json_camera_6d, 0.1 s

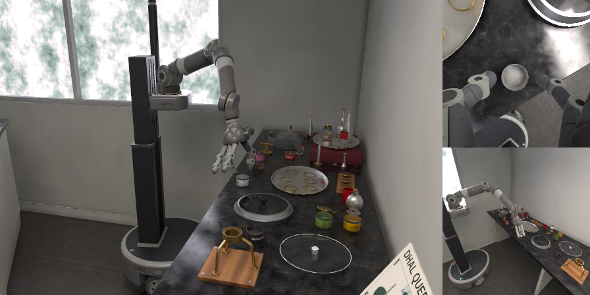R 89 82 1527, 21 98 0, -76 16 -63, 64, tips 0 -44 176, 30 125 157, 0 43 178, -30 124 157. Base. Camera 604, -1 -96 -29
{"arm": {"position": [0.089, 0.082, 1.527], "rotation": [0.618, -0.127, -0.775, -0.758, 0.164, -0.631], "gripper": 0.064, "thumb": [0.000, -0.044, 0.176], "index": [0.030, 0.125, 0.157], "middle": [0.000, 0.043, 0.178], "ring": [-0.030, 0.124, 0.157]}, "base": [0.000, 0.000, 0.000]}

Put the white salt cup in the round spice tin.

{"arm": {"position": [0.088, 0.109, 1.534], "rotation": [0.617, -0.129, -0.776, -0.759, 0.162, -0.631], "gripper": 0.064, "thumb": [0.000, -0.044, 0.176], "index": [0.030, 0.125, 0.157], "middle": [0.000, 0.043, 0.178], "ring": [-0.030, 0.125, 0.157]}, "base": [0.000, 0.000, 0.000]}
